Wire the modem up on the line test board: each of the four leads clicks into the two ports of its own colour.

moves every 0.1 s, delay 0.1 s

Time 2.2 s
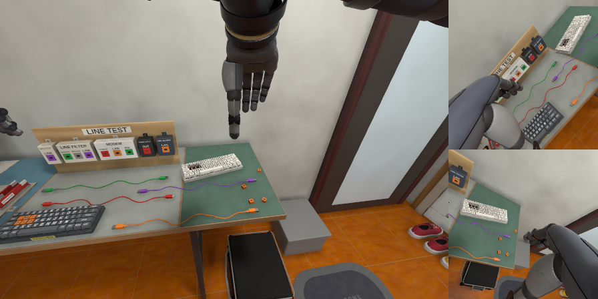C532 R510531323500600500516500599096t515488623i521606624m504606625r487607622l472604602e582501276 L390542318500600500484500401096t515512623i521394624m504394625r487393622l472396602e367559253 E509532

hold
Lm500502500
Li498500500m500519499r500511501l500502501
Li496500500m500544485r500542494l502524507
Li495500500m501556462r502564467l506554496
Li496500500m502543456r503553448l507562468
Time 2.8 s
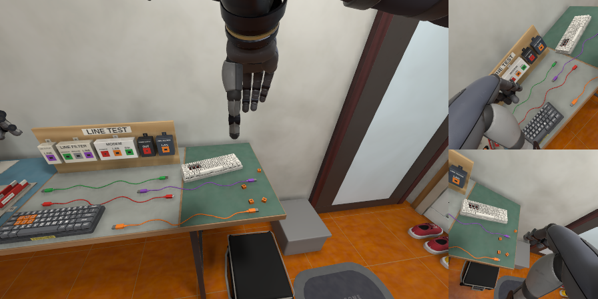C532 R510531323500600500516500599096t515488623i521606624m504606625r487607622l472604602e582501276 L390542318500600500484500401087t515512623i518395624m504426618r487420621l473409608e367559253 E509532

Lm502519467r502525453l504539454
Ll501513464
Lm501501493r500500492l501500485
Lm500500496r500500497l501500497
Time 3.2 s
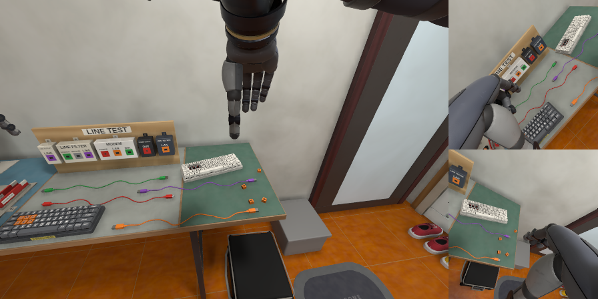C532 R510531323500600500516500599096t515488623i521606624m504606625r487607622l472604602e582501276 L390542318500600500484500401072t515512623i515395624m506456578r490460569l478461564e367559253 E509532

Rm500498500 Ll501500498
Ri498500500m500481499r500489501l500498501
Ri496500500m500456485r500458494l502476507 Ll500500498
Ri495500500m502444462r502436467l506446496 Ll500500498
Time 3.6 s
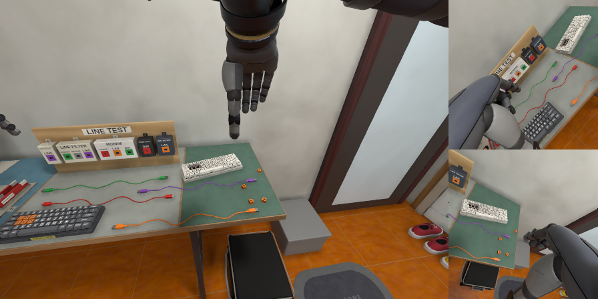C532 R510531323500600500516500599096t515488623i520606624m504595625r487600622l472603603e582501276 L390542318500600500484500401072t515512623i515395624m506456575r490460567l479461562e367559253 E509532

Rm502457456r503447447l507438468
Ri498500500m502481467r502475452l504461454
Rm501495486l501487464
Rm500498493l501500485
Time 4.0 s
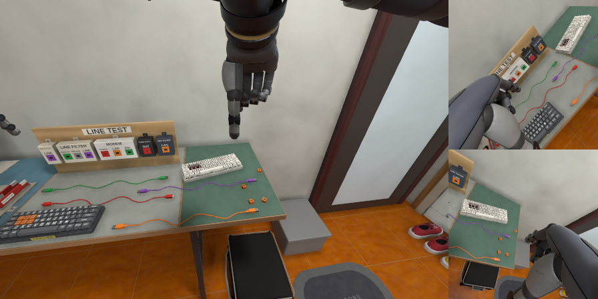C532 R510531323500600500516500599071t515488623i516604624m506544580r490540570l478538570e582501276 L390542318500600500484500401072t515512623i515395624m506456575r490460566l478461560e367559253 E509532

Rm500500495l501500497
Rr500500499l501500498 B500500503
B500500509
Rl500500498 B500500519
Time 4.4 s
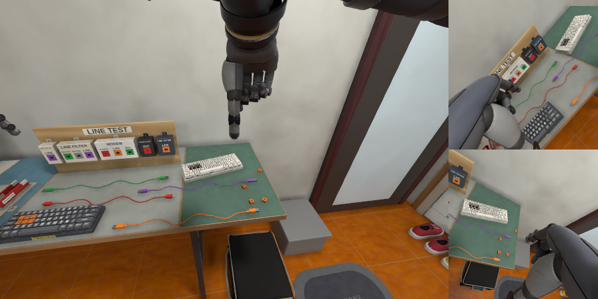C532 R510531323500600500516500599072t515488623i516605624m506544574r490540567l479539562e582501276 L390542318500600500484500401072t515512623i515395624m506456575r490460566l478461560e367559254 E509532

Rl500500498 B500500529
L498500499 B500500538
B500500545
R499500500 B500500553
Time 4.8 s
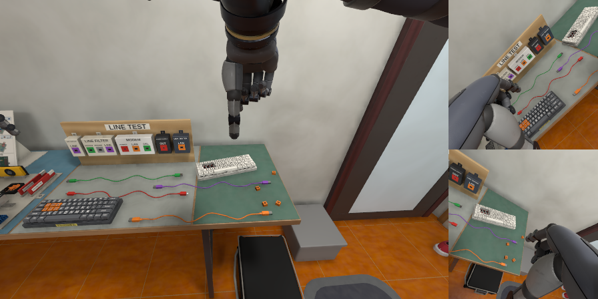C532 R510531323500600500516500599072t515488623i516605624m506544574r490540566l478539560e583501274 L390542318500600500484500401072t515512623i515395624m506456575r490460566l478461560e368559256 E509532

L500500499 B500500560
R499500499 B500500565
B500500570
B500500574
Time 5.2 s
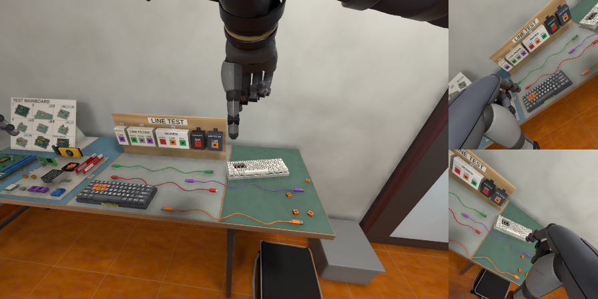C532 R509531323500600500516500599072t515488623i516605624m506544574r490540566l478539560e583501274 L390542318500600500484500401072t515512623i515395624m506456575r490460566l478461560e368559257 E509532

L500499499 B500500577
B500500579
L500500499 B500500580
L500500499 B500500580
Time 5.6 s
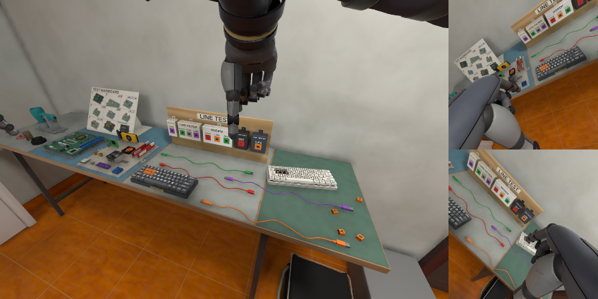C532 R509531323500600500516500599072t515488623i516605624m506544574r490540566l478539560e584501273 L390542318500600500484500401072t515512623i515395624m506456575r490460566l478461560e368559257 E509532

B500500578
B500500575
B500500571
B500500567
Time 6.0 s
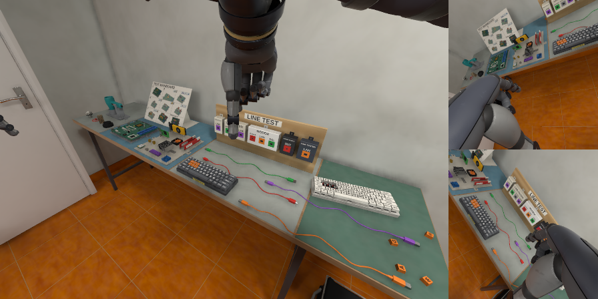C532 R509531323500600500516500599072t515488623i516605624m506544574r490540566l478539560e583501274 L390542318500600500484500401072t515512623i515395624m506456575r490460566l478461560e368559257 E509532

B500500561
B500500554
B500500547
L502500501 B500500539
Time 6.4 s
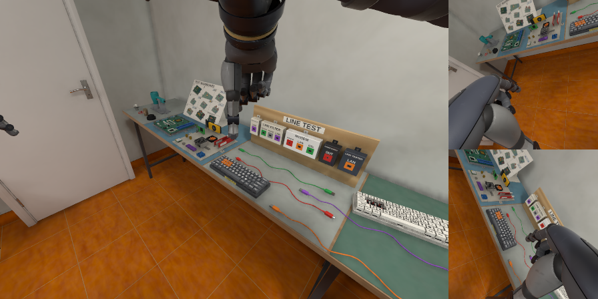C532 R509531323500600500516500599072t515488623i516605624m506544574r490540566l478539560e583501275 L390542318500600500484500401072t515512623i515395624m506456575r490460566l478461560e368559256 E509532

B500500530
R502500500 B500500521
B500500512
R502500500 L502499501 B502500504
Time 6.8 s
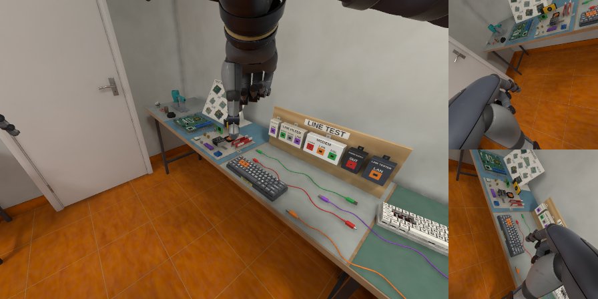C532 R510531323500600500516500599072t515488623i516605624m506544574r490540566l478539560e582501276 L390542318500600500484500401072t515512623i515395624m506456575r490460566l478461560e367559254 E509532

B508500500
B518500499
B529500500
B539500500
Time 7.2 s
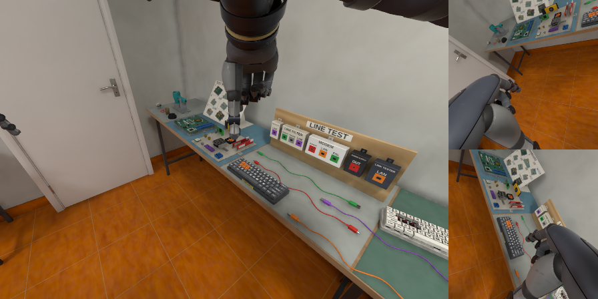C532 R510531323500600500516500599072t515488623i516605624m506544574r490540566l478539560e582501276 L390542319500600501484501401072t515512623i515395624m506456575r490460566l478461560e367559253 E509532

B547500500
B554500500
B560500500
B564500500
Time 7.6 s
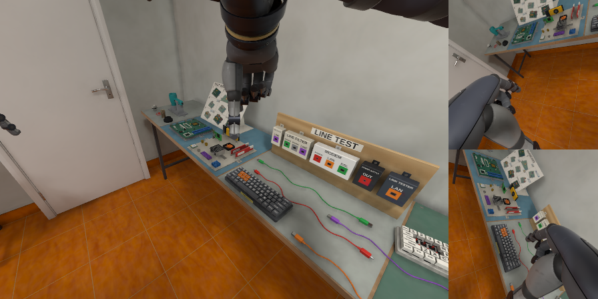C532 R510531323500600500516500599072t515488623i516605624m506544574r490540566l478539560e581501273 L390542318500600500484500401072t515512623i515395624m506456575r490460566l478461560e367559251 E509532

B565500501
B565500501
B564500500
B561500500
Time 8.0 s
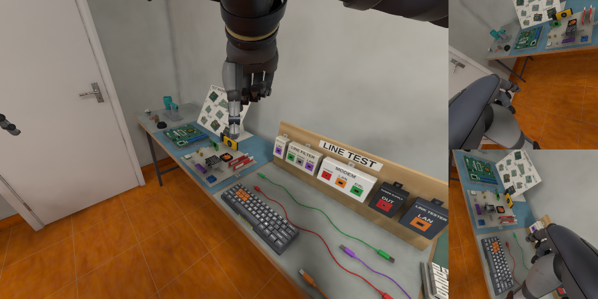C533 R510531323500600500516500599072t515488623i516605624m506544574r490540566l478539560e581501272 L390542318500600500484500401072t515512623i515395624m506456575r490460566l478461560e366559250 E509532

B556500500
R500499499 B549500501
B541500500
B531500500
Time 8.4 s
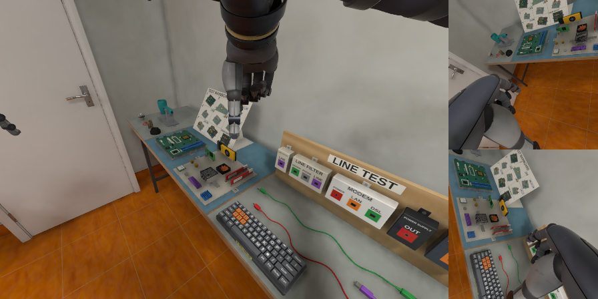C533 R510531323500600500516500599072t515488623i516605624m506544574r490540566l478539560e581501273 L390542318500600500484500401072t515512623i515395624m506456575r490460566l478461560e367559250 E509532

B521500500
B511500500
B503500497
B499500488
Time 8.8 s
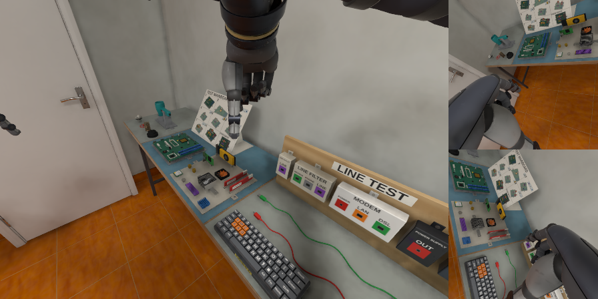C533 R510531323500600500516500599072t515488623i516605624m506544574r490540566l478539560e582501275 L390542318500600500484500401072t515512623i515395624m506456575r490460566l478461560e367559253 E509532

B499500476
R502500500 B500500464
B500500454
L502500502 B500500445
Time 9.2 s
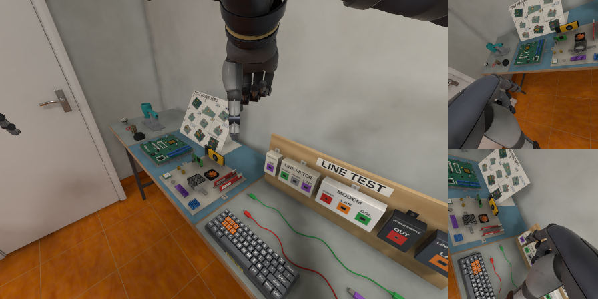C532 R510531323500600500516500599072t515488623i516605624m506544574r490540566l478539560e581501277 L390542318500600500484500401072t515512623i515395624m506456575r490460566l478461560e367559251 E509532

B500500437
L501499499 B500500431
R502500500 B500500427
L501500501 B500500425
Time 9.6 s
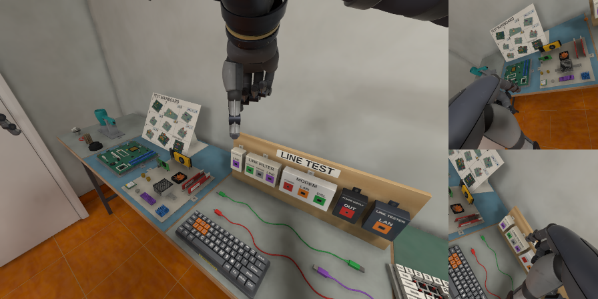C532 R510531323500600500516500599072t515488623i516605624m506544574r490540566l478539560e580501278 L390542319500600500484500401072t515512623i515395624m506456575r490460566l478461560e366559250 E509532

R501500500 L501500501 B500500424
B500500424
B500500427
B500500432
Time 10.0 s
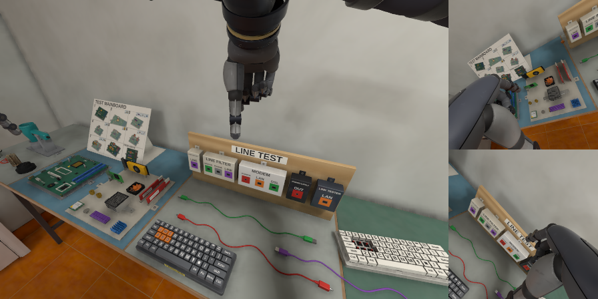C532 R510531323500600500516500599072t515488623i516605624m506544574r490540566l478539560e580501278 L391542319500600500484500401072t515512623i515395624m506456575r490460566l478461560e366558250 E509532

B500500439
B500500447
B500500456
R499500499 L499500499 B500500467
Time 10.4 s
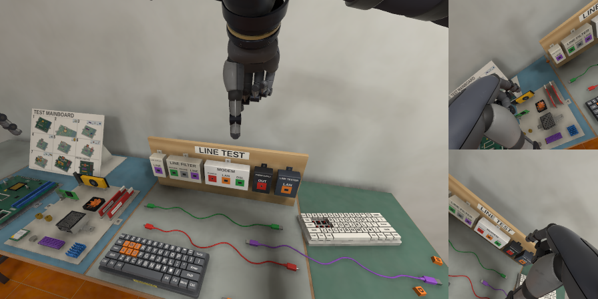C532 R510531323500600500516500599072t515488623i516605624m506544574r490540566l478539560e581501277 L390542319500600500484500401072t515512623i515395624m506456575r490460566l478461560e366558251 E509532

L499500498 B500500478
B500500490
R498500500 L498500499
hold
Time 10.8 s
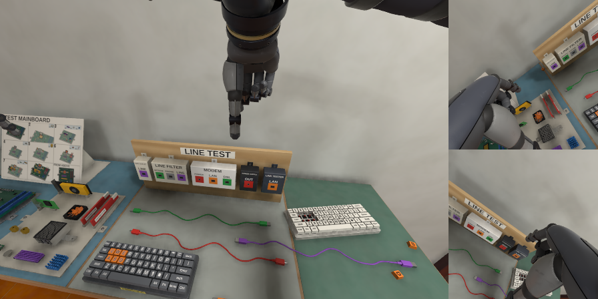C532 R510531323500600500516500599072t515488623i516605624m506544574r490540566l478539560e582501276 L390542318500600500484500401072t515512623i515395624m506456575r490460566l478461560e367559253 E509532

hold
hold
hold
E498504
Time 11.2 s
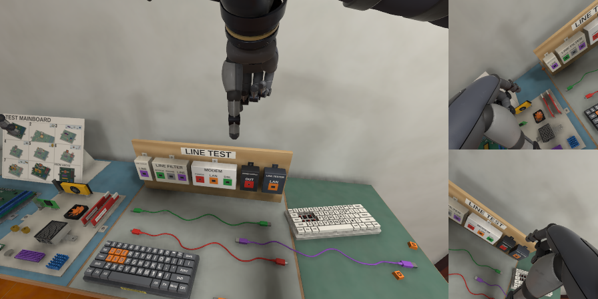C532 R510531323500600500516500599072t515488623i516605624m506544574r490540566l478539560e582501276 L390542318500600500484500401072t515512623i515395624m506456575r490460566l478461560e367559253 E509532

E491523
E479551
E470574
E469578
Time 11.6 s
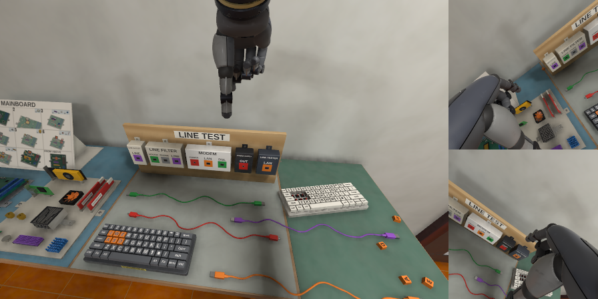C540 R505528324500600500510500599072t515488623i516605624m506544574r490540566l478539560e579498281 L385539313500600500489500401072t515512623i515395624m506456575r490460566l478461560e366556247 E506540

E477558
hold
hold
hold
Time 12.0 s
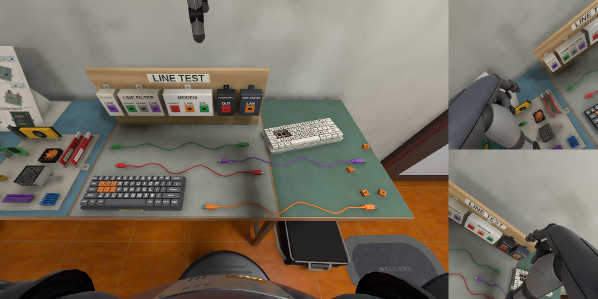C554 R495523326500600500501500600072t515488623i516605624m506544574r490540566l478539560e574493291 L377534304500600500499500400072t515512623i515395624m506456575r490460566l478461560e364550237 E500553

hold
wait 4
R499501499499501502500
R498503498498502504500
R497505498496503506500e503501500
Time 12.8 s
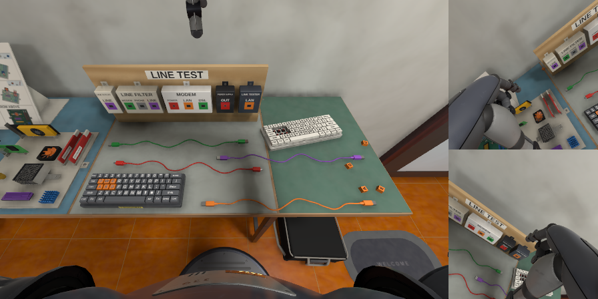C554 R495523326499600499501501600072t515488623i516605624m506544574r490540566l478539560e573493292 L377534304500600500499500400072t515512623i515395624m506456575r490460566l478461560e364550236 E500554

R496506497494504508500e503500499
R494507496492506510500e504501500
R492508494491508512500e505502501
R491509493489510514500e506503502
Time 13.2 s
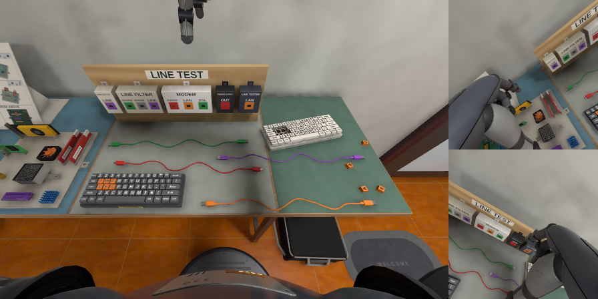C554 R492525325487599491507510599072t515488623i516605624m506544574r490540566l478539560e575493292 L377533304500600500499500400072t515512623i515395624m506456575r490460566l478461560e364550236 E500554

R490509491486512516500e507504502
R488508490484513517500e507504502
R486507488481515519500e508505502
R483506486478517520500e508505502
